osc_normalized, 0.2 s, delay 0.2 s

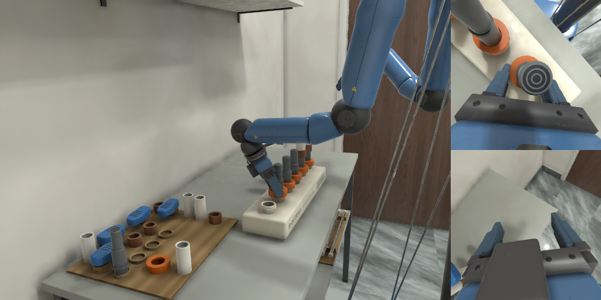R 489 -398 370, 65 -29 -71, -40 -91 0, 94. L 384 236 106, -25 -38 -89, -84 55 0, 58. Base. Camera -314 1080 542, 71 -65 -27, -68 -73 -5

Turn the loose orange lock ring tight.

[0.000, 0.000, 0.000, 0.000, 0.000, 0.000, -1.00, 0.007, -0.015, -0.001, 0.000, 0.001, -0.569, -0.48, 0.000, 0.000, 0.000]
